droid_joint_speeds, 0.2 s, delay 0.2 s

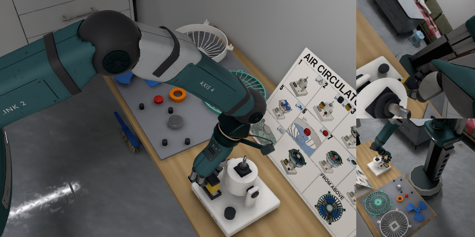R joints -2 66 72 71 163, 574 9 97, 13 18 -98, -95 -26 -17, 19, tips 15 29 124, 21 64 125, 4 63 125. Torso joints 769. Base. Camera 335 -481 926, 20 63 -75, 95 -31 -1

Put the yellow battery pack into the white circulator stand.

[0.00, 0.01, -0.02, 0.01, 0.00, 0.95, 0.000, 0.000, 0.000, 0.000, 0.000, 0.000, 0.000, 0.000, 0.000, 0.000, 0.000, 0.000, 0.00]
